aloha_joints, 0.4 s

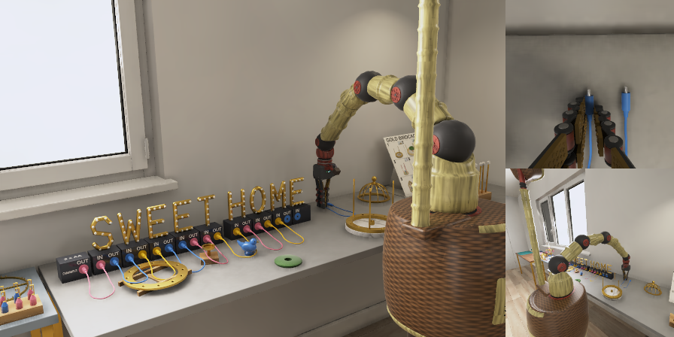R joints 13 56 21 56 1 45 -15, 781 -168 26, 5 0 -100, 3 -100 0, 10. Torso joints 244. Base. Camera -818 1194 671, 83 -52 -22, -54 -84 -3
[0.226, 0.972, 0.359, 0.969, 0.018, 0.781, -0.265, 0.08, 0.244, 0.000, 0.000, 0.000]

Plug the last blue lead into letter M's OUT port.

[0.237, 0.851, 0.329, 1.016, 0.017, 0.888, -0.273, 0.00, 0.244, 0.000, 0.000, 0.000]
